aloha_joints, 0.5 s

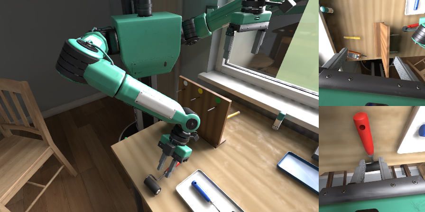R joints 100 12 -128 90 -100 81 -33, 630 -136 38, 22 -50 -84, 92 40 1, 31. L joints 127 41 -102 102 119 -97 60, 529 191 394, 0 0 -100, 0 -100 0, 110. Torso joints 556. Camera 953 -264 585, -76 27 -59, 36 93 -3
[2.210, 0.718, -1.775, 1.781, 2.079, -1.694, 1.046, 1.00, 1.748, 0.202, -2.229, 1.566, -1.748, 1.419, -0.585, 0.28, 0.556]

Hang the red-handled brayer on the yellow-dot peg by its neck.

[2.211, 0.719, -1.774, 1.780, 2.081, -1.695, 1.046, 1.00, 1.703, 0.223, -2.224, 1.535, -1.790, 1.413, -0.604, 0.24, 0.555]
